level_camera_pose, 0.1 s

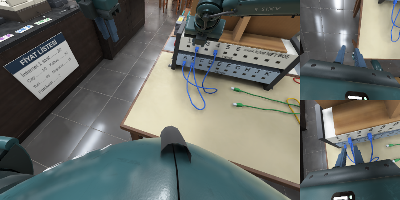R 192 262 490, 21 79 58, 94 0 -34, 23. L -130 204 426, 9 98 16, 86 0 -50, 28. Base. Head 8 52. Camera 467, 0 79 62, 100 0 0
R548565372521579558594500466023 L468551356509598516586500450028 B500500500 E500500

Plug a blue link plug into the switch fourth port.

R548565372521579558594499466023
